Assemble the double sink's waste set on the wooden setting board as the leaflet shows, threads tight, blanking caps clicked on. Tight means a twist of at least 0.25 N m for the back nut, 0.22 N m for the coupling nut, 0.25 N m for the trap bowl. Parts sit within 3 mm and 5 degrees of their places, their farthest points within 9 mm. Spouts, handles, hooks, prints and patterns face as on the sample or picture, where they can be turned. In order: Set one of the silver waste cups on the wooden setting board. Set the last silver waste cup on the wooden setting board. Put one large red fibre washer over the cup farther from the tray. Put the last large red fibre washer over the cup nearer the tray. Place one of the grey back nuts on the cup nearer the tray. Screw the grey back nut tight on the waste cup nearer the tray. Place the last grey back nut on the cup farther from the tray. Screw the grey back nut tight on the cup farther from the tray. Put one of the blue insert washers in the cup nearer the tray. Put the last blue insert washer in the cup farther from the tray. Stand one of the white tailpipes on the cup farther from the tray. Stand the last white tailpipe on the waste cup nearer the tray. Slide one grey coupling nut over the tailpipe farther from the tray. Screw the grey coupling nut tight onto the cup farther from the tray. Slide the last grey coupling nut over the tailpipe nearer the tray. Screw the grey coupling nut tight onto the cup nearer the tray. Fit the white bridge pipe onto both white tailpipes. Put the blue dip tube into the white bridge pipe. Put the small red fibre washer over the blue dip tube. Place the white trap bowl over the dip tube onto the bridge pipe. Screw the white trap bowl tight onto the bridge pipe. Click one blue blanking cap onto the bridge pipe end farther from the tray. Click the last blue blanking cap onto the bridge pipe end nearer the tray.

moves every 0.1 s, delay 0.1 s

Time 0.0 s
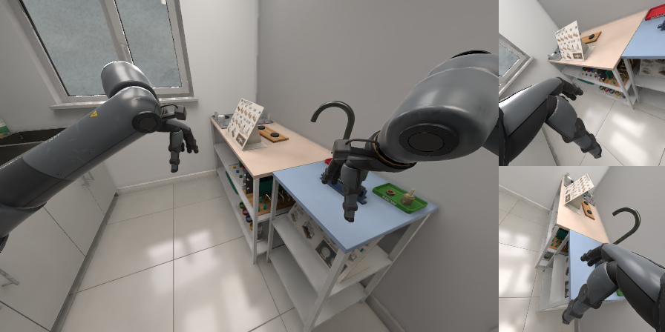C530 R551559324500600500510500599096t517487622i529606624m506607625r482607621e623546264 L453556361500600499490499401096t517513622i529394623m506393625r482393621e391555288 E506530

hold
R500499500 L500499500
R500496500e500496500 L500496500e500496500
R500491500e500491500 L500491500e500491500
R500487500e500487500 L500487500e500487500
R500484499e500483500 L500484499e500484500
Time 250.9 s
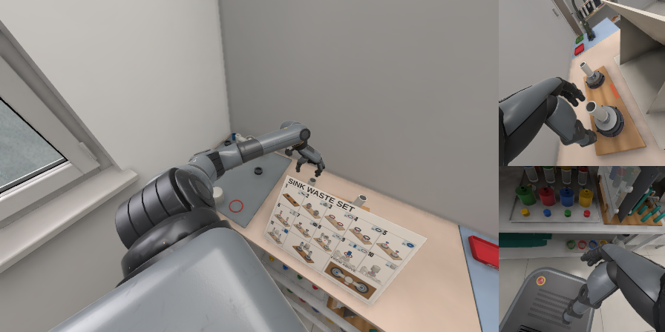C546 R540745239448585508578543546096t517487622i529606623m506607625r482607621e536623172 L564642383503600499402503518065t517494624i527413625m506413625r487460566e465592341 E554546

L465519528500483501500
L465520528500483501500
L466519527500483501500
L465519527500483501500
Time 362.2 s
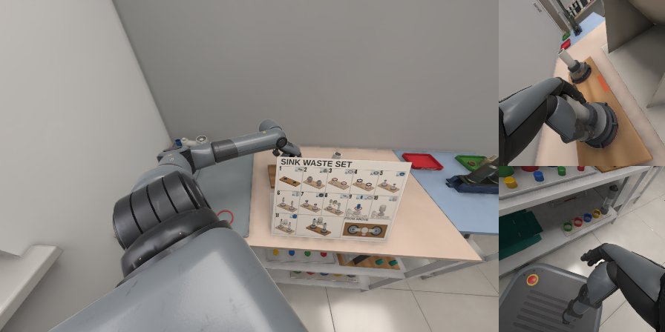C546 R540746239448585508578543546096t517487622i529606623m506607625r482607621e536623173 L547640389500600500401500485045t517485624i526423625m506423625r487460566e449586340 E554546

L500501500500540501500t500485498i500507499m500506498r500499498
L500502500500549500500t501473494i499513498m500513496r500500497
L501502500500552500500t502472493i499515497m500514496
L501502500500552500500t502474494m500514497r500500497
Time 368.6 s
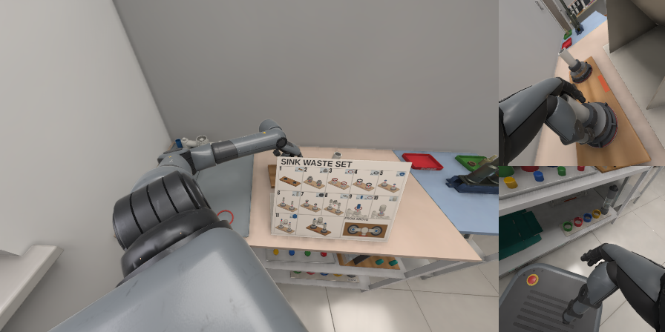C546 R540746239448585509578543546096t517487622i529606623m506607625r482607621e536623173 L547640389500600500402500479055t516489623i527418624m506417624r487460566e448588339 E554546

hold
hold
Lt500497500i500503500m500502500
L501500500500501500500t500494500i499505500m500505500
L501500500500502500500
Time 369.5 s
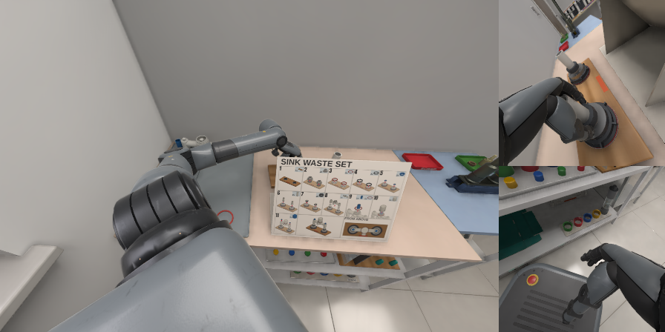C546 R540746239448585509578543546096t517487622i529606623m506607625r482607621e536623173 L548640389500600500400500496044t517483623i526423624m506423624r487460566e451587340 E554546

L500502501500549501500t502466491i499517497m500516496
L501502501500552500500t502472492i499515497m500514496r500500497
L501503500500552500500t501474494r500500497
L501503500500551501500t501478495i499512498m500511497
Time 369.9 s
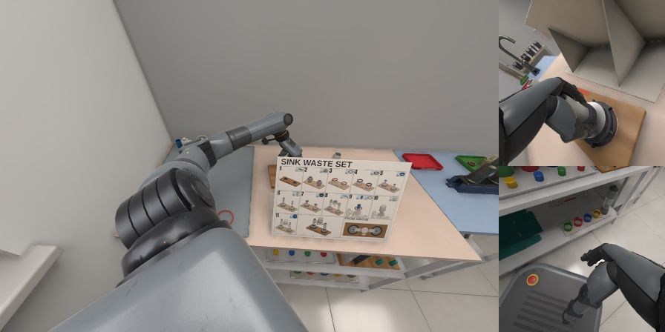C546 R540746239448585509578543546096t517487622i529606623m506607625r482607621e536623173 L547640390501600501424500565041t517481623i526424624m506424624r487460562e469584347 E554546

L501503500500551501500t501484497i499509499m500508498r500500497
L501504500500552501500t500487498i500507500m500506499
L500503500500540501500t500491499i500505500m500504500r500499497
L500503499500520501500t500492499
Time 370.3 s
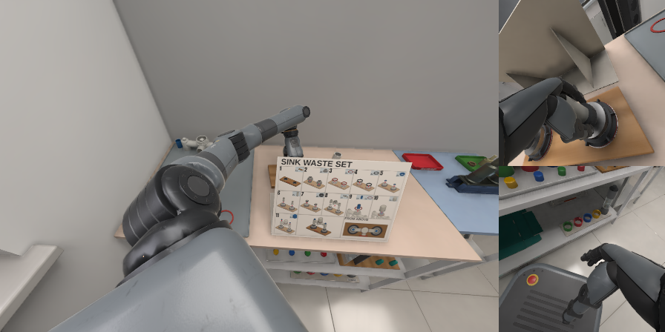C546 R540746239448585509578543546096t517487622i529606623m506607625r482607621e536623173 L547640390502600500484500599042t517483623i526424625m506424624r487460559e493577348 E554546

Li500504499r500499498
Lr500499499
Lt500489499i500505500m500504499r500499499
L500500500t500494499i500502500m500502499
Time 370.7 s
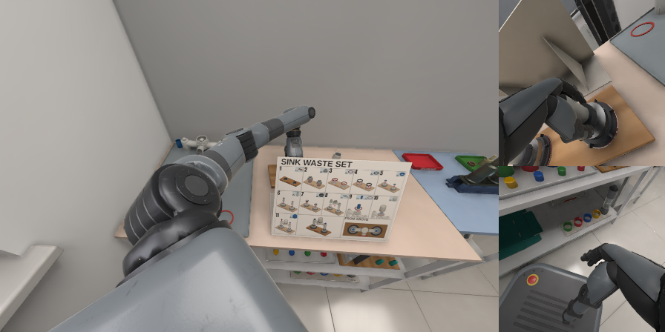C546 R540746239448585508578543546096t517487622i529606623m506607625r482607621e536623173 L547640389502600500489500599043t517483623i526424624m506424624r487458557e495577347 E554546

L500500500500498501500t501500500i500500501m500501500r500501501
L499500500500494501500t500501500i500499500m500499500r500501501
L499500500500489501500t500502500i500498500m500498500
L499500500500478501500t500502500i500498499m500498500
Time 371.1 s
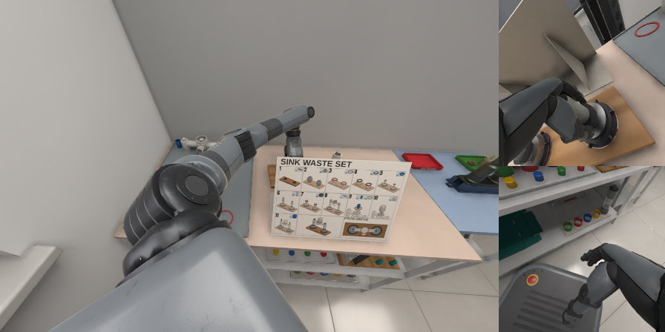C546 R540746239448585508578543546096t517487622i529606623m506607625r482607621e536623173 L547640389500600500481500598046t517485623i526423625m506422625r487459558e492577348 E554546

L500500500500462500500t500503500i500497500m500497500
L499500500500452500500t500504500i500495500m500495500r500501503
L498499500500449499500m500496500r500501506
L499498499500448499500e440509490
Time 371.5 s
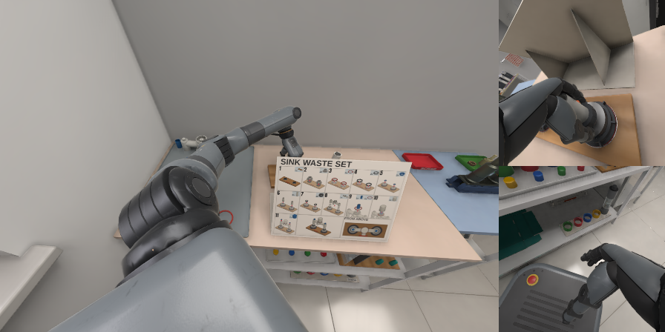C546 R540746239448585508578543546096t517487622i529606623m506607625r482607621e536623172 L547640389499600500426499567054t517489623i527418625m506418624r487460561e471584346 E554546

L501499499500448499500r500500505
L502499499500448499500r500500503
L501500499500450499500r500500503
L501499499500461498500
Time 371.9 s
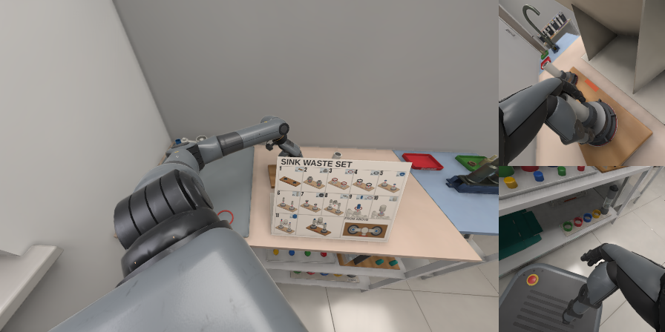C546 R540746239448585508578543546096t517487622i529606623m506607625r482607621e536623173 L547640389499600500400498497056t516490623i527417625m506417624r487460566e451585341 E554546

L501499499500480498500
hold
L501501500
hold
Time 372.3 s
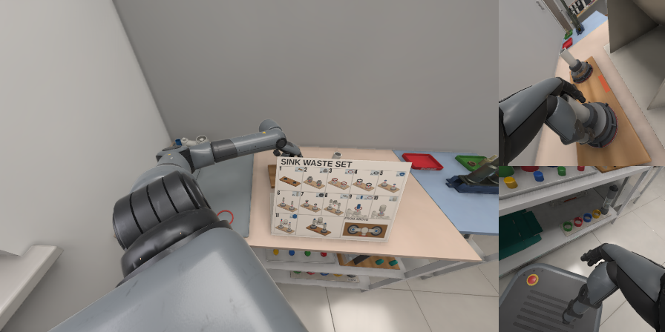C546 R540746239448585508578543546096t517487622i529606623m506607625r482607621e536623173 L547640389500600500402500479056t517490623i527417625m506417624r487460567e448586339 E554546

hold
Lt500497500i500502500m500502500
L500501500500501500500t500494500i500505500m500505500
L501502500500502500500
L501502500500504500500t500495500i500505500m500505500
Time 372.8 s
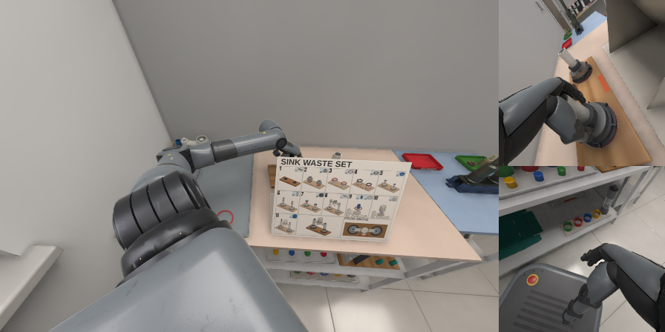C546 R540746239448585508578543546096t517487622i529606623m506607625r482607621e536623173 L548640389500600500402500481048t517485623i526421625m506421625r487460567e448586339 E554546

L501501500501507500500t500496500i500504500m500504500
L500500500501522501500t501492499m500503499r500500499
L499501500500540501500t502479497i499509499m500508498r500500497
L500502501500550501500t502470492i499514497m500514496
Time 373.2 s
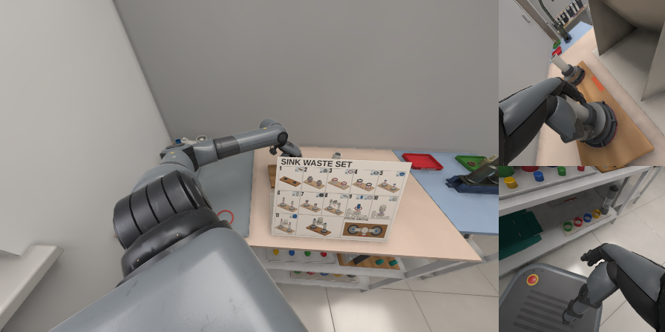C546 R540746239448585509578543546096t517487622i529606623m506607625r482607621e536623173 L547641389499600500401499513043t517482623i526423625m506423624r487460566e454584343 E554546

L501502501500552500500t501474494m500512497r500500497
L501502500499552500500t501477495m500513497r500500497
L501502500500552501500t500481496i499511498m500511498r500500497
L501503500500552501500t501485497i499508499m500508498r500500497
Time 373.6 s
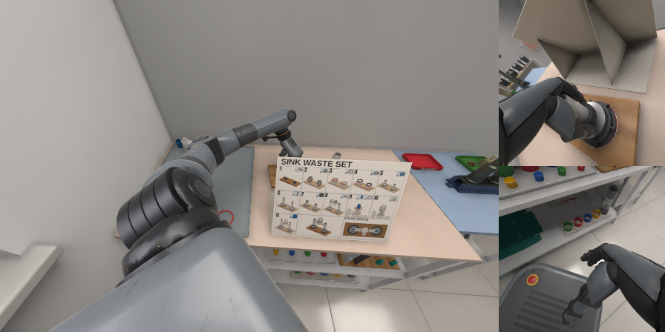C546 R540746239448585508578543546096t517487622i529606623m506607625r482607621e536623173 L548641389501600500439500579041t517482623i526424624m506424624r487460562e476582348 E554546

L500504500500551501500t500488498i500507499m500506499r500500497
L500503500500540501500t500492499i500505500m500505499
L501502500500520501500m500504499r500499498
Lt500490499m500505499r500499498
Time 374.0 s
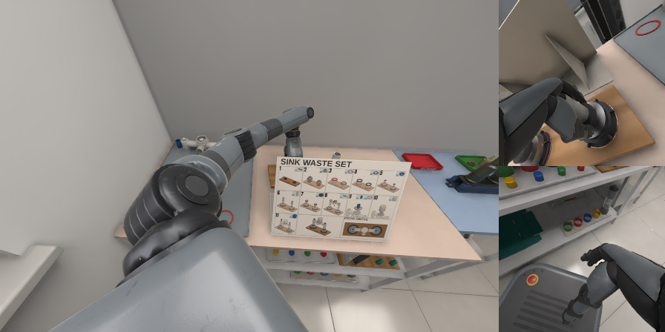C546 R539746239448585509578543546096t517487622i529606623m506607625r482607621e536623173 L547641390501600500489501599043t517483623i526424625m506424624r487460559e495576348 E554546

Lt499489499
Lr500499499
L500500500t500495500i500503500m500503500
L500500500500498501500t501500500i500501500m500501500r500500501
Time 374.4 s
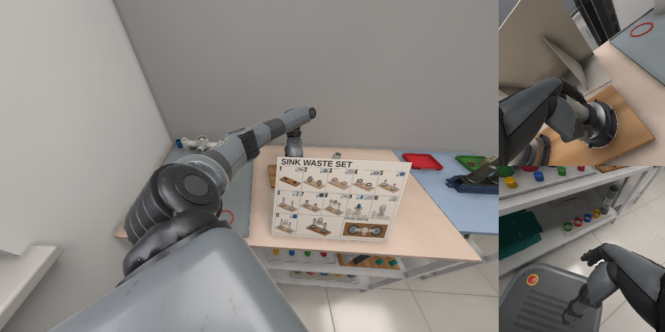C546 R540746239448585508578543546096t517487622i529606623m506607625r482607621e536623173 L547640390501600500490500599043t517483624i526424625m506424625r487458557e496576347 E554546

L500501500500494501500t500501500i500499500m500499500
L499500500500489501500t500502500i500498500m500498500
L499500500500478500500t500502500i500497500m500498500
L499501500500462500500t501503500i500497500m500497500
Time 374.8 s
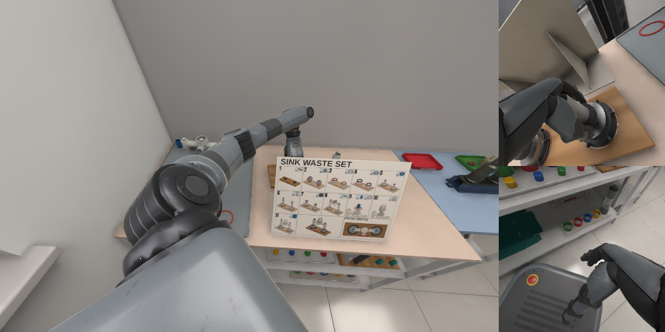C546 R539746239448585508578543546096t517487622i529606623m506607625r482607621e536623173 L547641389500600500472500596047t517486624i526422625m506422625r487459558e489578348 E554546

L499500500500452500500t500505500i501495500m500495500r500501503
L499498499500449499500t500503500r500501505e437512494
L500498499500448499500r500501506
L501499499500448499500r500500505
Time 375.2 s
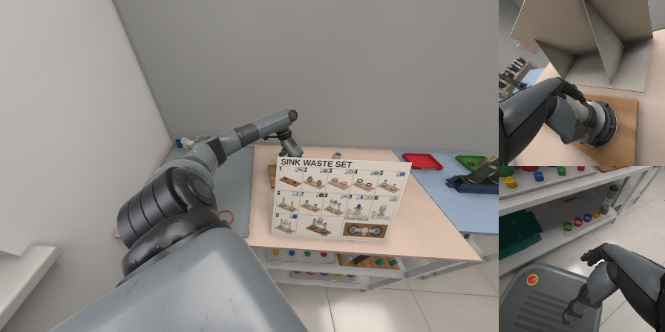C546 R540746239448585508578543546096t517487622i529606623m506607625r482607621e536623173 L547641389499600500415499552056t517489624i527417625m506417625r487460563e465584346 E554546

L501500499500449499500
L501500499500449499500r500500502e462505485
L502499499500460498500e477514484
L502498499501479498500r500500501
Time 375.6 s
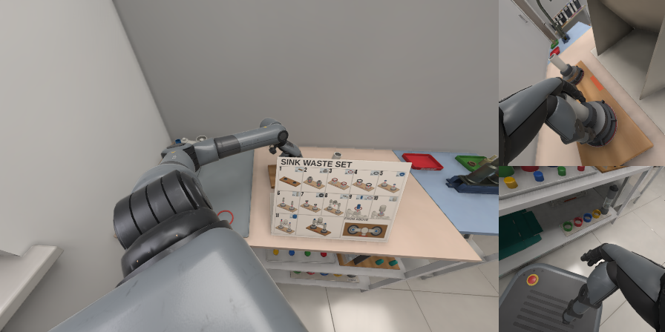C546 R540746239448585508578543546096t517487622i529606623m506607625r482607621e536623173 L548640389499600500401499486056t517490624i527417625m506417625r487460566e450587340 E554546

hold
hold
hold
hold
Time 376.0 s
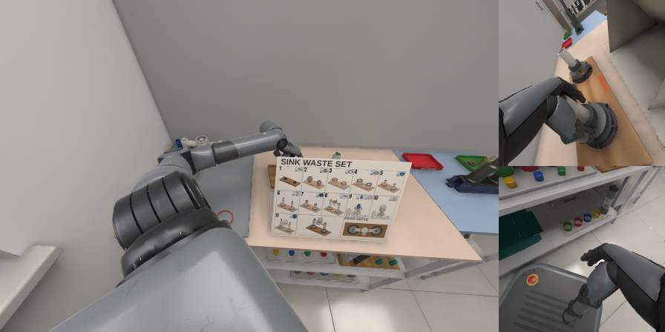C546 R540746239448585508578543546096t517487622i529606623m506607625r482607621e536623173 L548640389500600500402500480056t517490624i527417625m506417625r487460567e449588339 E554546

Lt500498500i500501500m500502500
L500500500500501500500t500495500i500504500m500505500
L500500500500502500500m500505500
L500500500500504500500t500496500i500505500m500505500
L500500500500507500500t500496500i500505500m500504500
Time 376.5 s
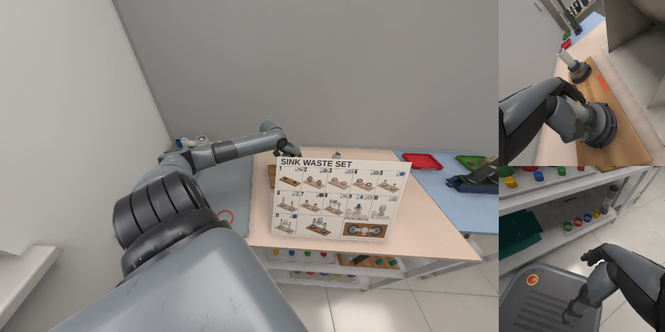C546 R540746239448585508578543546096t517487622i529606623m506607625r482607621e536623173 L548640389500600500401500483047t517486624i526421625m506422625r487460567e449587339 E554546

L499501501500522501500t500501500
L499501501500540501500t500489499i500505499m500505499r500500499
L499502500500550501500t501476495i499511498m500511497r500500497
L500503500500552500500t502470493i499514497m500513496
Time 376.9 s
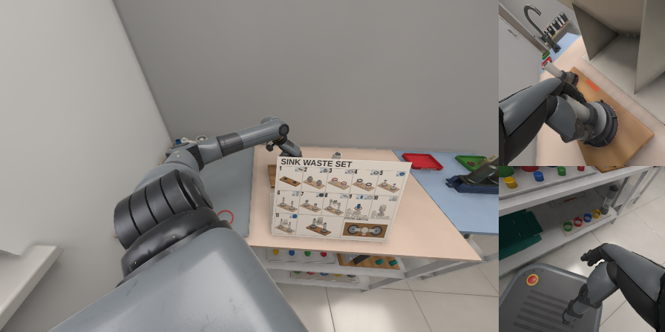C546 R540746239448585508578543546096t517487622i529606623m506607625r482607621e536623173 L547641389499600501405499533042t517483624i526424625m506425624r487460566e458585344 E554546

L499502500500552500500t502476495i499511498m500511497r500500497
L500502500500552501500t502479496i499512498r500500497
L500503500500551501500t502484497i499509498m500509498r500500497
L499504501500552501500t502487498i499508499m500507499r500500497
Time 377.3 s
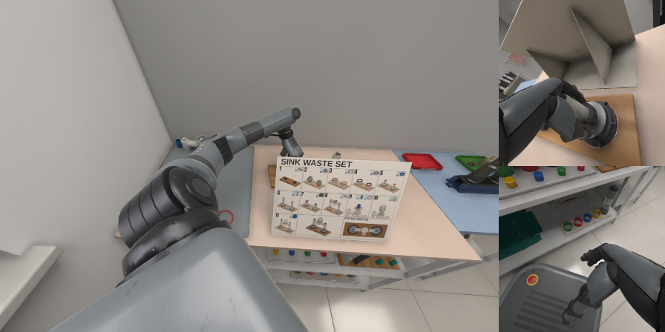C546 R540746239448585508578543546096t517487622i529606623m506607625r482607621e536623173 L547641389501600500455500589042t517483624i526424625m506425624r487460562e483580348 E554546

L499503501500540501500t501490498i500506499m500506499r500500497
L499502500501519501500t501491499i500505500m500505499
L499503500501505501500r500499498
Lt500488499i499506500m500505499r500499498
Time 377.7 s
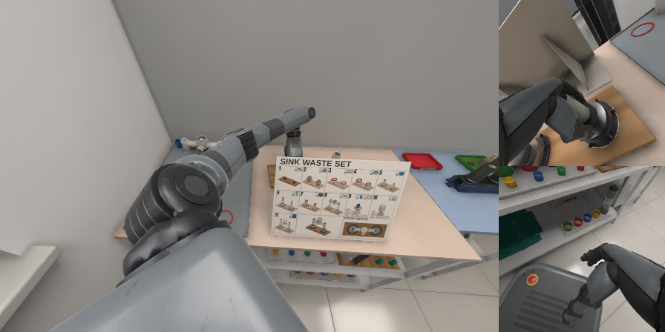C546 R540746239448585508578543546096t517487622i529606623m506607625r482607621e536623173 L547641389501600500490501600043t517484623i526424625m506425624r487460559e496576347 E554546

L499503501i499506499m500506499
Lr500499499
L499503501t501490499m500505499
L500500500t501495500i500503500m500502500
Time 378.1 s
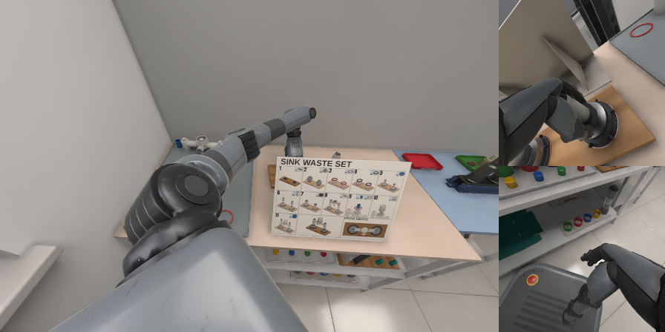C546 R540746239448585509578543546096t517487622i529606623m506607625r482607621e536623173 L547641389501600499490501600043t516484624i526424625m506425625r487458557e496576347 E554546

L499500500500498500500t500499500i500500501m500500501r500501500
L499501500500494501500t500501500i500499500m500499500
L499500500501489501500t500501500i500498500m500498500
L499501500501477500500t500502500i500498500
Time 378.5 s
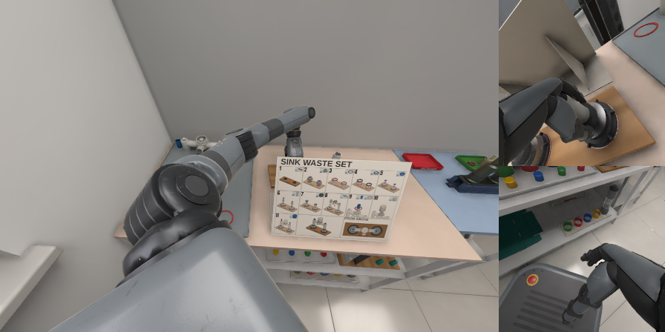C546 R540746239448585508578543546096t517487622i529606623m506607625r482607621e536623173 L547640389500600500482500598046t516486624i526423625m506423625r487459557e493577348 E554546

L499501501500462499500t500502500i500497500m500497500
L499500500500452499500t501505500i501494500m500494500r500500504
L499498500500449499500t501503500r500501505e439513494
L500498500500449499500i500497500r500500507
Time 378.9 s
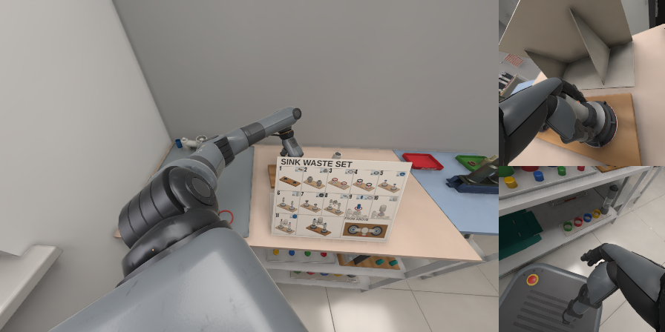C546 R540746239448585508578543546096t517487622i529606623m506607625r482607621e536623172 L547641389499600500426499568055t517489624i527417625m506418625r487460560e471584346 E554546

L501498499500448499500r500500506
L502499499500448499500
L501499500500449499500
L501499500500460498500r500500501
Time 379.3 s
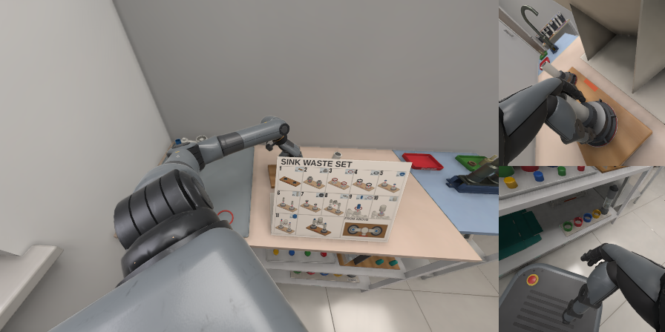C546 R540746239448585508578543546096t517487622i529606623m506607625r482607621e536623173 L547641389498600500400498498056t517490624i527417625m506417625r487460566e451585341 E554546

L502499499500480498500
hold
hold
hold
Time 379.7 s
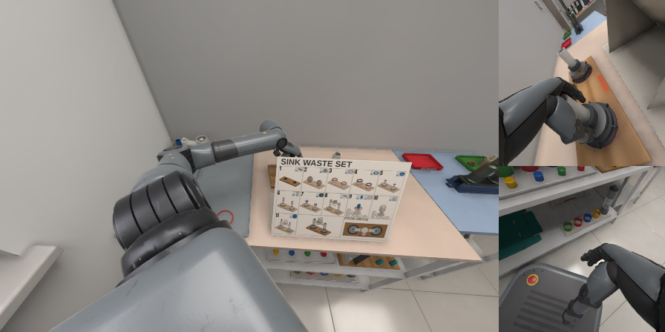C546 R540746239448585508578543546096t517487622i529606623m506607625r482607621e536623173 L548640389500600500402500480056t517490624i527417625m506417625r487460566e448586339 E554546

hold
hold
hold
L501500500
hold
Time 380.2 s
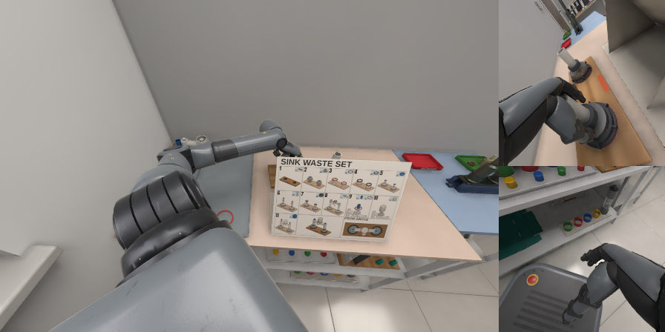C546 R540746239448585508578543546096t517487622i529606623m506607625r482607621e536623173 L548640389500600500402500481056t517490624i527417625m506417625r487460566e449586339 E554546

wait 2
L500499499t500495500i500504500m500506500
L500499499500501500500
L500499500500503500500
L500500500500505500500t500496500i500505500m500504500
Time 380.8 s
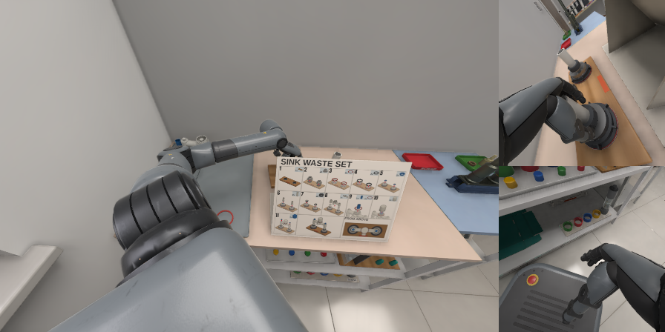C546 R540746239448585508578543546096t517487622i529606623m506607625r482607621e536623173 L548640389500600500402500482049t517486624i527420625m506422625r487460566e449586340 E554546

L500501501501514500500t500492499i500505499m500505499
L499501501500532500500t501477496i499511498m500511497r500500497
L499501501500546501500t502466490i499515496m500516494
L500502500500551500500t502472493i499512498m500515495r500500497
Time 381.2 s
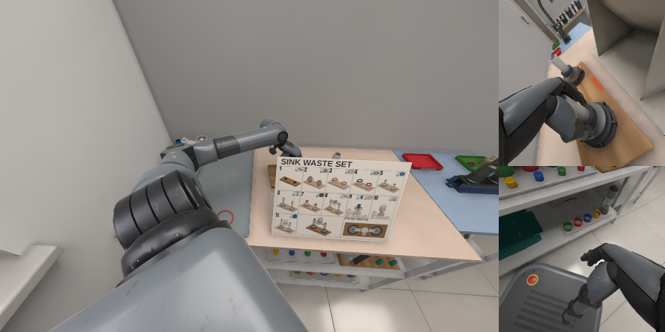C546 R540746239448585509578543546096t517487622i529606623m506607625r482607621e536623173 L547640389500600500401500515042t517483624i526425625m506424625r487460565e456584344 E554546

L501502500500552500500t501476494i499512498m500514496r500500497
L501502499500552501500t501480496i499510498m500512497r500500497
L500503499500551501500t500486498i499507499m500509498r500500497
L500503499500552501500t500489499i500505500m500507499r500500497
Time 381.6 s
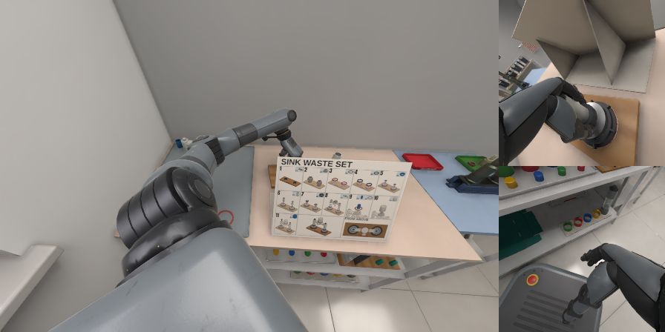C546 R540746239448585508578543546096t517487622i529606623m506607625r482607621e536623173 L548641389501600501439500579041t517483623i526425624m506425624r487460561e479581348 E554546

L500503499500548501500t500492499i500502500m500505499
L501502499500531501500t500493499r500499498
Li500501500
L500502500500502501500t500490499i500502500r500499499
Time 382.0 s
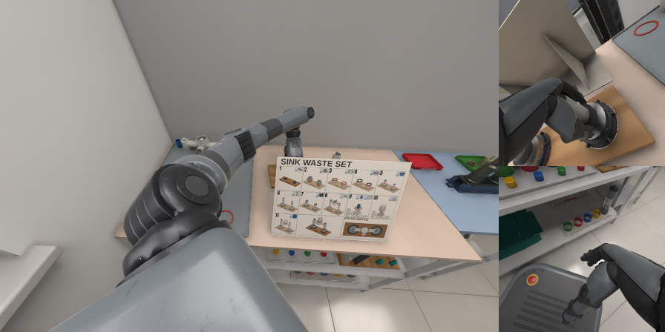C546 R539746239448585508578543546096t517487622i529606623m506607625r482607621e535623173 L547640389501600500490500600043t518485624i526425625m506425624r487459558e495576348 E554546

Lt499487499i500504500m500506499r500499499
Lt500486498i500505499m500507499r500499499
L501500500500500500500t500489499i500504499m500506499
L500500500500499501500t500497500i500501500m500502500
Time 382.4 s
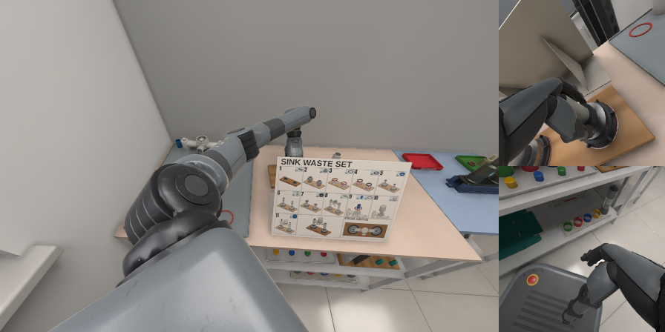C546 R540746239448585508578543546096t517487622i529606623m506607625r482607621e536623173 L547640389501600500491500600042t517484624i526425625m506425625r487458557e496576347 E554546

L499500499500497501500t500501500i500499500m500499500r500501501
L499500499500492501500t500502500i500498500
L500500500500484501500t500502500i500498500m500498500
L499500500500469500500t501502500i500497500m500497500
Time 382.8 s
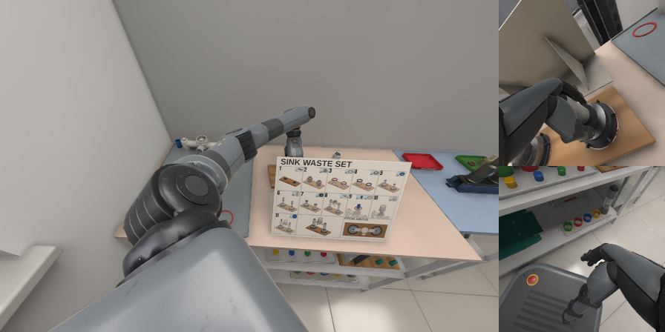C546 R540746239448585508578543546096t517487622i529606623m506607625r482607621e536623173 L547640389500600500482500598046t517487624i526424625m506424625r487459558e491578348 E554546

L499500500500456499500t501505500i501494500m500494500r500500501
L498499500500450499500t500504500r500501505
L499498499500448499500t499501500r500501506e439510493
L501498499500448499500r500501506
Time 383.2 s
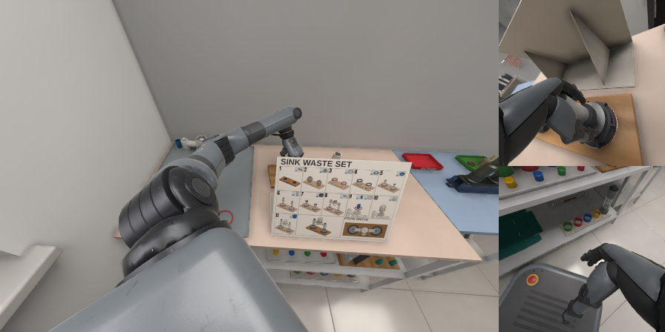C546 R540746239448585508578543546096t517487622i529606623m506607625r482607621e536623172 L547640389499600500426499568056t517491624i527418625m506418625r487459561e468584346 E554546

L502499499500449499500r500500504
L501500499500450499500
L501500499500453498500e468506486
L502499499500469498500r500500501
